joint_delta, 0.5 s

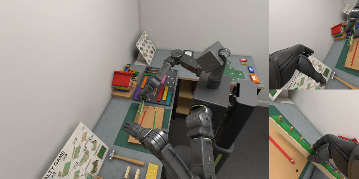R joints 93 34 -109 113 48 -59 76, 512 -52 920, -1 -1 -100, 95 31 -1, 17, tips 14 23 106, 17 52 107, 4 52 107, -8 34 55, -18 33 50. L joints 128 116 -84 127 110 -75 -6, 331 402 1181, 32 -13 -94, -87 37 -34, 81, tips 13 10 103, 18 -89 104, 3 -90 105, -11 -90 102, -24 -88 86. Torso joints 722. Base. Camera 90 776 1845, 38 -65 -66, -89 -46 -7

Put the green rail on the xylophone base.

R511289461599447353773485t500518495i500491497m500491496r500500500l500500500 L501499502499501499501500 T499 B500500500
